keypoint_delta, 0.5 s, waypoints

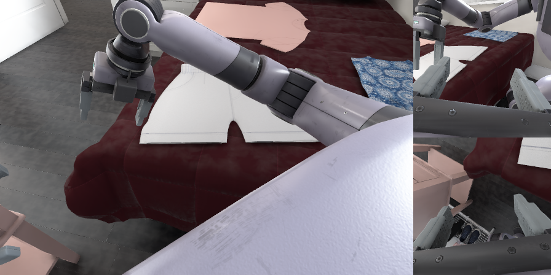R -191 308 339, -45 89 -3, 85 44 29, 94. L -244 248 108, 87 7 49, 46 26 -85, 94. Camera 467, 0 74 67, 100 0 0

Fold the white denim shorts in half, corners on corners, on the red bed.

R491499517565560511534468604 L500500500500500500500501500
